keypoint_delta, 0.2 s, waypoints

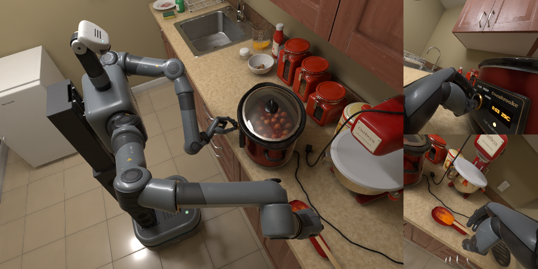R 184 791 251, -2 100 -3, 94 3 34, 29, tips 16 24 124, 26 69 124, 6 69 124, -13 40 66. L 32 911 775, 97 24 4, -8 48 -87, 4, tips 17 -35 123, 25 -59 125, 6 -52 124, -14 -42 56. Camera 1904, -10 77 63, 99 13 0

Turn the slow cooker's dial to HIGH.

R501500501500500500500500500t500500500i500500500m500500500r500500500 L500502501499506493501498507t500504500i500495500m500495500r500500501
